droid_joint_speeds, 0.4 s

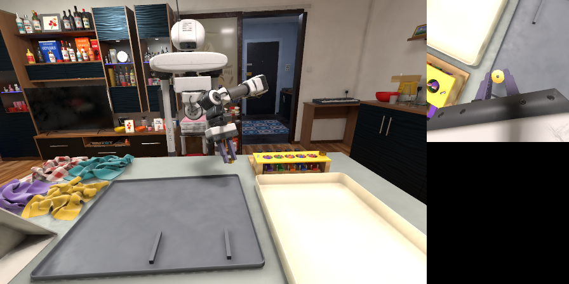R joints -67 109 85 125 99 80 -85, 717 49 127, 43 17 -89, 38 -92 0, 26. Torso joints 556. Base. Camera 1324 -146 411, -92 21 -33, 23 97 -4

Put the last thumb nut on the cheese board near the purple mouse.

[-0.66, -0.02, -0.08, 0.21, -0.01, 0.04, -0.06, 1.00, 0.000, 0.000, 0.000, 0.000]
